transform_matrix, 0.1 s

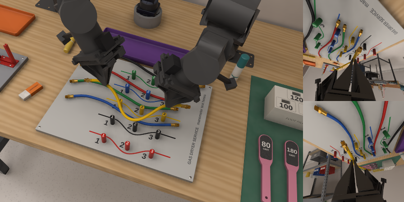R 405 11 908, 16 55 -82, -96 28 0, 4. L 409 177 905, 20 -50 -84, 93 37 0, 5. Camera 751 189 1372, -58 -9 -81, -29 95 10
right matrix: -0.230 -0.961 0.157 0.405 -0.790 0.278 0.546 0.011 -0.568 0.001 -0.823 0.908; gripper: 0.004
left matrix: -0.309 0.930 0.198 0.409 0.783 0.367 -0.502 0.177 -0.539 0.000 -0.842 0.905; gripper: 0.005

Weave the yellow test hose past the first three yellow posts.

right matrix: -0.291 -0.936 0.199 0.383 -0.775 0.353 0.524 0.026 -0.560 -0.002 -0.828 0.900; gripper: 0.000
left matrix: -0.313 0.930 0.191 0.390 0.791 0.367 -0.490 0.185 -0.526 -0.002 -0.850 0.893; gripper: 0.000
